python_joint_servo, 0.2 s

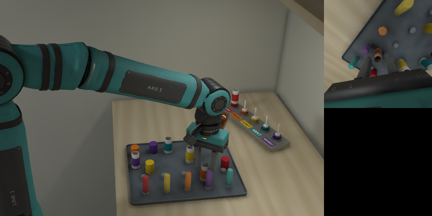R joints -34 -4 119 0 65 -37, 493 289 60, 0 0 -100, -94 34 0, 37. Camera 486 -692 823, -10 86 -51, 99 12 0
arm.servo_j([-0.588, -0.072, 2.080, 0.003, 1.134, -0.638])
arm.gripper.move(0.037)

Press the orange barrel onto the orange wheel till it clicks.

arm.servo_j([-0.587, -0.072, 2.084, 0.003, 1.130, -0.639])
